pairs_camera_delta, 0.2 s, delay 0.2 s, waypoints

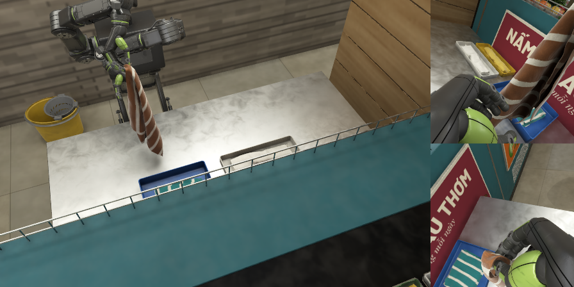R -306 -269 1279, 52 82 22, -85 53 2, 0, tips 16 46 121, 21 61 125, 4 59 125, -13 54 122, -28 56 110. L -365 -187 1502, 0 98 -18, -100 1 3, 30, tips 15 -26 124, 21 -70 125, 4 -72 125, -12 -71 122, -28 -72 109. Base. Camera 2164, -2 -64 -77

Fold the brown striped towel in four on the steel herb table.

R: position x=+0 y=+0 z=+0 thumb thumb_x=+2 thumb_y=+19 thumb_z=-10 index index_x=+0 index_y=-16 index_z=-6 middle middle_x=+0 middle_y=-9 middle_z=-4 ring ring_x=+0 ring_y=+1 ring_z=+0 little little_x=+1 little_y=+1 little_z=+0 | L: position x=-4 y=+38 z=+1 rotation rx=-1.1 ry=-5.5 rz=-7.1 grip=-8 thumb thumb_x=+0 thumb_y=-3 thumb_z=+0 index index_x=+0 index_y=+4 index_z=+0 middle middle_x=+0 middle_y=+4 middle_z=+0 ring ring_x=+0 ring_y=+3 ring_z=+0 little little_x=+0 little_y=+2 little_z=+0 | base forward=+0 left=+0 turn_left=+0.0
